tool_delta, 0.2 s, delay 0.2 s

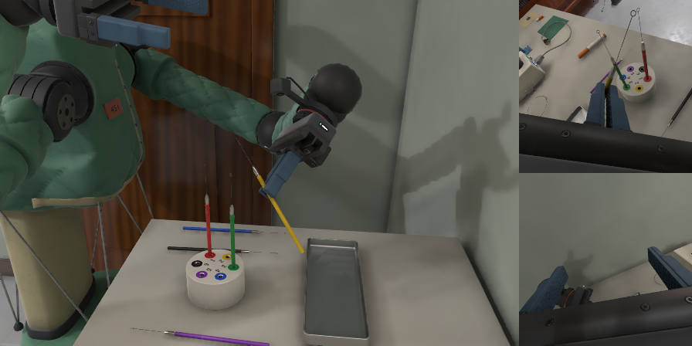R -90 72 556, 97 15 -21, -23 16 -96, 110. L 16 324 630, -52 54 -66, -40 53 75, 5. Camera 493, 0 43 90, 100 0 0

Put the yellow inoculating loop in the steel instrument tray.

R500500500500500500500 L477497500485498532495
